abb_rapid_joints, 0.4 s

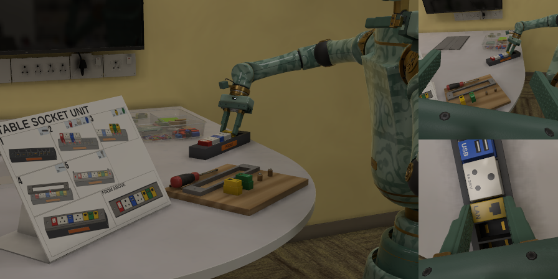R joints 74 75 -75 77 -87 72 -86, 534 -469 56, 26 41 -87, 84 -54 0, 38. L joints 33 46 79 140 -77 117 -42, 221 306 445, 53 -85 -7, -82 -48 -30, 110. Torso joints 230. Base. Camera 608 1715 545, 0 -97 -23, -100 0 0
T_ROB_R: MoveAbsJ [73.8,74.5,-74.8,76.9,-86.8,71.9,-85.8], vmax, fine, tool0;
T_ROB_R: g_MoveTo 37.8;
T_ROB_L: MoveAbsJ [33.2,46.4,78.9,139.8,-76.8,117.0,-42.2], vmax, fine, tool0;
T_ROB_L: g_MoveTo 110.0;
Set_torso [230.1];
Set_base [0.0,0.0,0.0];

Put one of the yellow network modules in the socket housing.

T_ROB_R: MoveAbsJ [73.3,74.2,-74.7,76.3,-86.3,71.5,-86.2], vmax, fine, tool0;
T_ROB_R: g_MoveTo 28.1;
Set_base [0.2,0.0,0.0];
